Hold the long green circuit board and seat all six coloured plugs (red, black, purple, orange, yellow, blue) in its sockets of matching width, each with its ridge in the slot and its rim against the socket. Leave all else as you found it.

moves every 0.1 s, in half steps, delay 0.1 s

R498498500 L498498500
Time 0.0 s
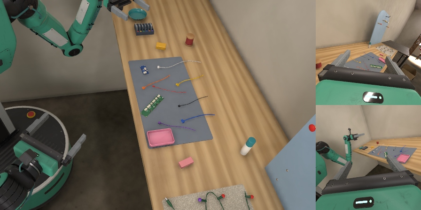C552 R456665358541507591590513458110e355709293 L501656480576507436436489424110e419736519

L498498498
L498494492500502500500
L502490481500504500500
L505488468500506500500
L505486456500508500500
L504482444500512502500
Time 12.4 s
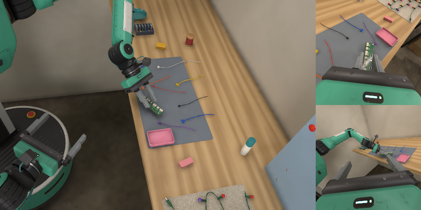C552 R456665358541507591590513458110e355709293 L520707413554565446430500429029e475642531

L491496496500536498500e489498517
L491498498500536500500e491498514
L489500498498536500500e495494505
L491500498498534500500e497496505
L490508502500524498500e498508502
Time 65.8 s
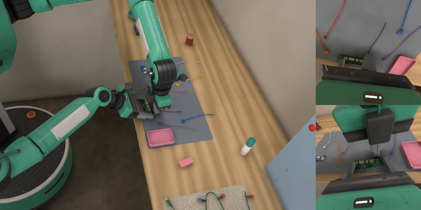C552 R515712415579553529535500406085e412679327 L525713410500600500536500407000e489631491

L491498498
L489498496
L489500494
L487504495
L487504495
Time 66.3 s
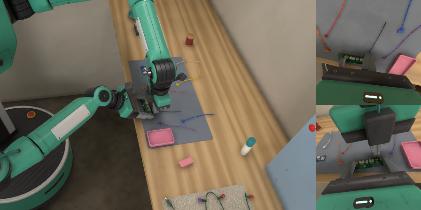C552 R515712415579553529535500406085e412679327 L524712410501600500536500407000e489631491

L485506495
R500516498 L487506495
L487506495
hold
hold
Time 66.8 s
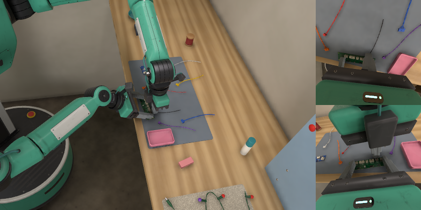C552 R515712415579553529534500406085e412679327 L524713410502600501536500407000e489631491

L493504497
L500500500
L507494503
L511488504498500502520
L509486502
L504486501
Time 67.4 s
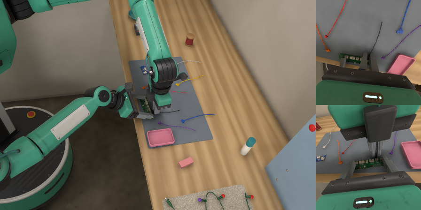C552 R515712415579553529535500406085e412679327 L525711410500600500536500407020e489631492

R499516496
hold
hold
R500516498 L496494511500508498500
L495488526500516498500
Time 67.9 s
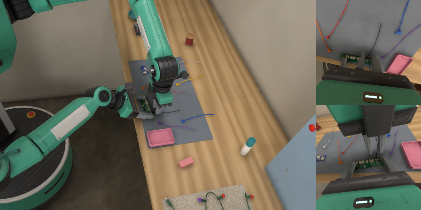C552 R515712415579553529535500406084e412679327 L525710411500600500534500406020e489630493

L494486536500524500500
L493488544500530500500e490494539
L492494547500534500500
L492498547500534500500
L492502547500532500500
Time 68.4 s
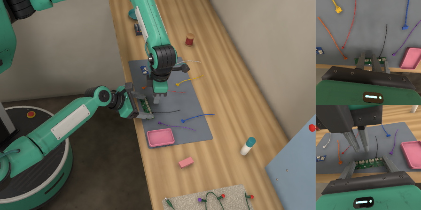C552 R515712415579553529535500406085e412679327 L524708423500600500506500400020e486630505

L492502547500532500500
L492502549500534500500
L492502549500534500500
L492502547500532500500
L492502545500530500500
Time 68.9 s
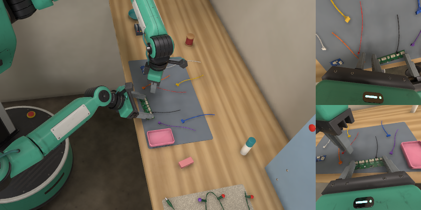C552 R515712415579553529535500406085e412679327 L522708437500600500475500403020e481633518

L494502536500526500500
L495502526500520500500
L497500513
L499498504
hold
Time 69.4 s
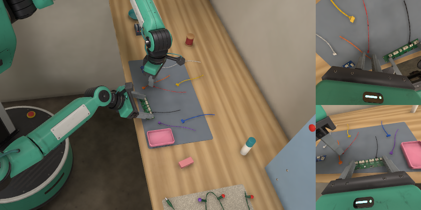C552 R515712415579553529535500406085e412679327 L521709443500600500461500408020e479634523

L500500500500500500500
hold
L498498500
L498498500
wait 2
L511510495500498500494e508494482
L523520491e513498475
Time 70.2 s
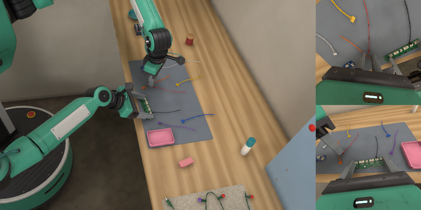C552 R515712415579553529535500406085e412679327 L522710443500600500461500408014e479634522

L516520490500498500497
L505516497
L500508500
hold
hold
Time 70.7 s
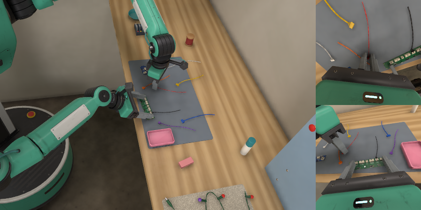C552 R515712415579553529535500406085e412679327 L524714442500600500462500407011e481635520

L500498498500500500497
hold
L498500498500500500497
hold
hold
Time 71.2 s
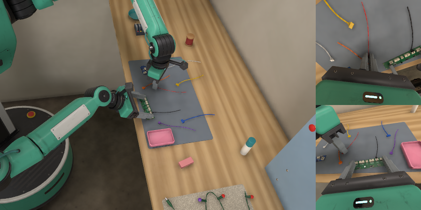C552 R515712415579553529535500406085e412679327 L524714442500600500462500407005e481635520

L500498500500500500504
hold
hold
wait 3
L503486487500496500500
L507474474500490500500
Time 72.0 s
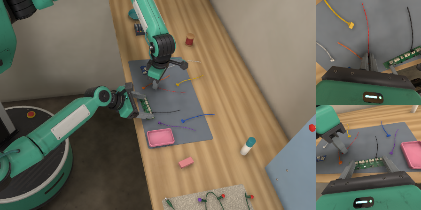C552 R515712415579553529535500406085e412679327 L524713441500600500463500407005e481634519

L509478465502480500500
L511490465502470500500
L513498464500466500500
L510498463500466500500
L510498463500466500500
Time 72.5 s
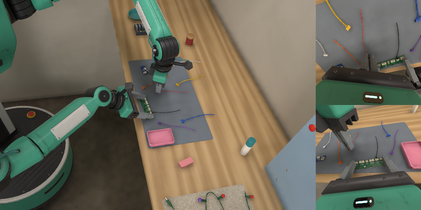C552 R515712415579553529535500406085e412679327 L527710432500600500486500401005e485632510

L510498463500466500500
L506500464500466500500
L498502464500466500500e510490461
L480508466500468500500e508494470
L464512469502470500500e505498478
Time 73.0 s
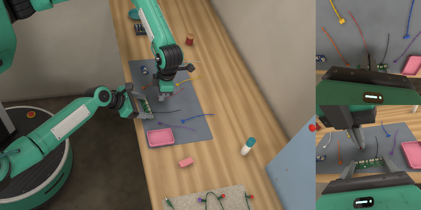C552 R515712415579553529535500406085e412679327 L529710422500600500519500402005e487631501

L464512477502476500500e504500483
L477508487500482500500e503500487
L487504495
L493500497500496500500
hold
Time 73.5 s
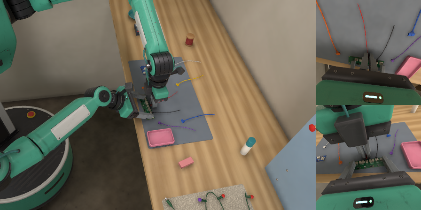C552 R515712415579553529535500406085e412679327 L522712418500600500535500406005e488630499

L498500498
hold
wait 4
L498502500500500500490
L496504501
hold
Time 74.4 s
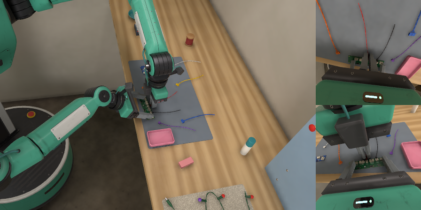C552 R515712415579553529535500406085e412679327 L522713418500600500536500407005e488630499

L498500498500500500510
L498500498500500500505
hold
hold
hold
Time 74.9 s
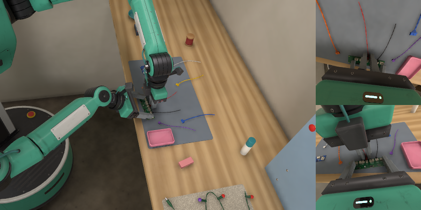C552 R515712415579553529535500406085e412679327 L522713418500600500536500407010e488631499

hold
hold
hold
hold
L500492500
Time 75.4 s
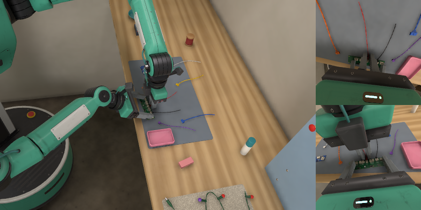C552 R515712415579553529535500406085e412679327 L522713418500600500536500407010e488631499

L500486500500498500506
L507488503
L511492504
hold
hold
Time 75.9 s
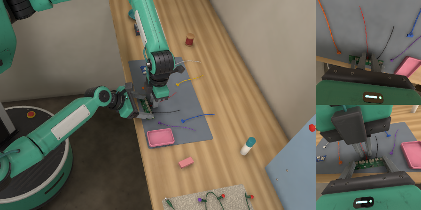C552 R515712415579553529535500406085e412679327 L523711418500600500536500407016e487630500

L500498500
hold
hold
hold
L498498500500500500484
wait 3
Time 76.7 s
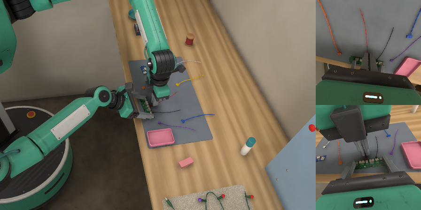C552 R515712415579553529535500406085e412679327 L523711418500600500536500407000e487630500

L500502498
L500508498
L498510500
L498508500
L496506499
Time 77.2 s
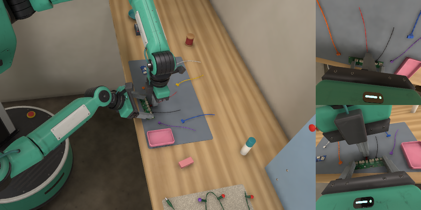C552 R515712415579553529535500406085e412679327 L523713418500600500536500407000e488631499

L495502497
L493498497
L493496497
L495496497
L493496497
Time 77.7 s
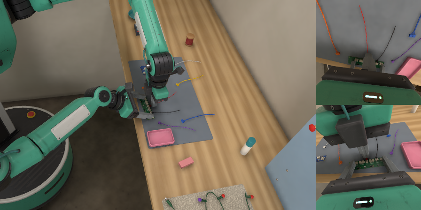C552 R515712415579553529535500406085e412679327 L522713418500600500536500407000e488631499

L493496497
L491498496
L489500496
L489504496
L487506495
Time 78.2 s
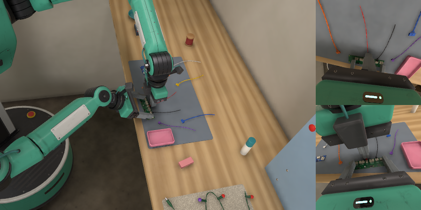C552 R515712415579553529535500406085e412679327 L522712418501600500537500407000e487630500

L485506495
L485504495
L487504495
L487506495
hold
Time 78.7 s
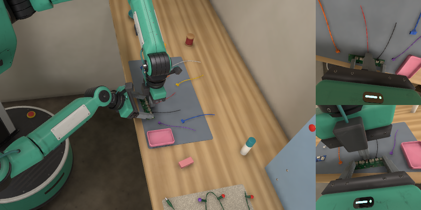C552 R515712415579553529535500406085e412679326 L521713417502600500537499407000e487630499

L491504496
L498502498
L504498501
L509490504
L509486504500500502518
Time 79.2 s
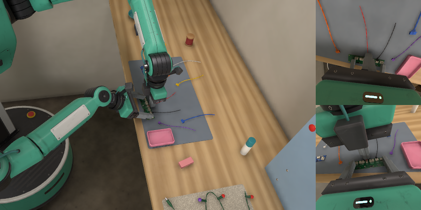C552 R515712415579553529535500406085e412679327 L522712418500600500536500407000e487630499

L506486501
L502490500
L500494500
hold
hold
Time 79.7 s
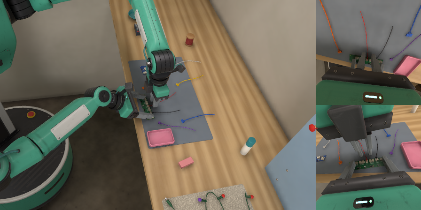C552 R515712415579553529535500406085e412679327 L523710418500600500536500407018e487630500

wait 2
L516488519500492500510
L536480541500482500500
L551484562500474500500e490496531
L562496574500468498500
L567502579500466498500
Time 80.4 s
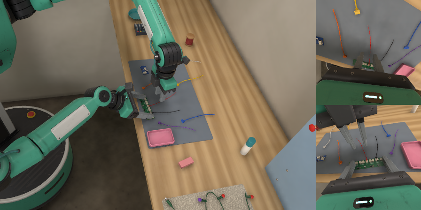C552 R515712415579553529535500406085e412679327 L532707428500600500550500413028e485630507

L564506578502468500500
L553506564502474500500
L539504547500480500500
L522500526500488500500
L508500508
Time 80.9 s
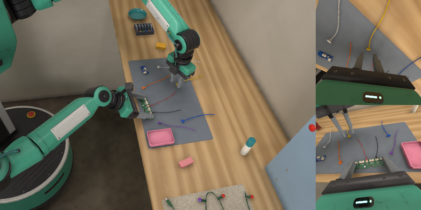C552 R515712415579553529535500406085e412679327 L546709446499600499570500429028e484633512

hold
hold
L498498500
hold
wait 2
L506510507500502500494
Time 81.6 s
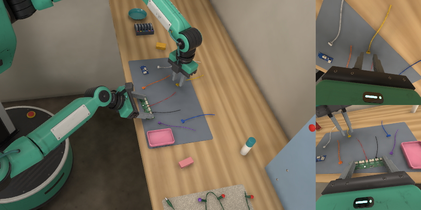C552 R515712415579553529535500406085e412679327 L546709447500600500570500429028e484633512

L511518514
L509520512500502500494
L503514505
L500506500
hold
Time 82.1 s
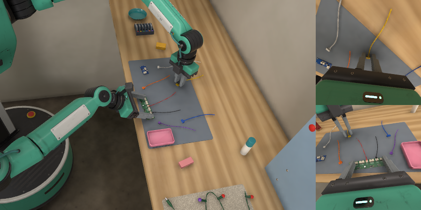C552 R515712415579553529535500406085e412679327 L548713449499600500569500428019e484635512

L500498500500500500494
hold
L498500498500500500495
L498500498
hold
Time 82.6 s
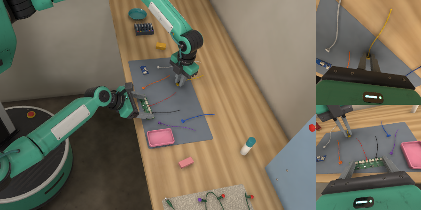C552 R515712415579553529535500406085e412679327 L548713449499600500569500428013e484635512

hold
L495484485502504500500
L491472469500510498500
L488478456500520498500e508486472
L484490448500530500500
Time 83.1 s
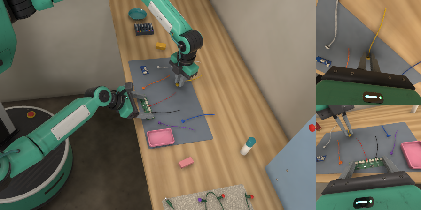C552 R515712415579553529535500406085e412679327 L547709444500600500565500424013e485633509

L484496444500534500500
L484498444500534500500
L484498446500534500500
L484498444498536500500
L475500444498532500500
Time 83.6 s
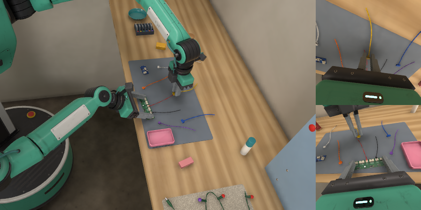C552 R515712415579553529535500406085e412679327 L544709431500600500541500409013e487632501

L466502446500526500500
L455504453500514500500
L447506463500500500500e501490485
L443508474500490500500
L442510480500486500500
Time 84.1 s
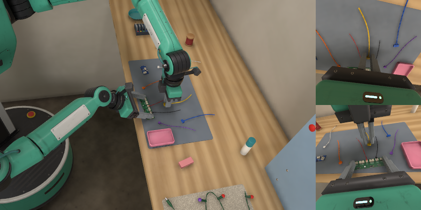C552 R515712415579553529535500406085e412679327 L534710417500600500524500403013e489631495

L456510487500484502500
L474504492500484502500
L487502495
L493500497
hold
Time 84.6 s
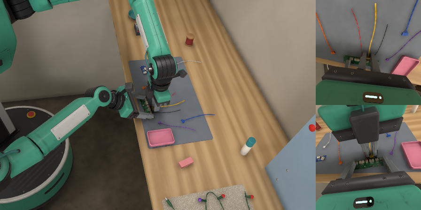C552 R515712415579553529535500406085e412679327 L524712414500600500535500406013e488630495

L498498500
hold
hold
L498500498
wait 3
L496498499500500500490
L494500499
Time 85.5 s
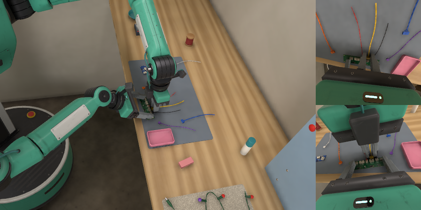C552 R515712415579553529535500406085e412679327 L523712414500600500535500406013e488630495

hold
L498500498500500500510
L498500498500500500504
hold
hold
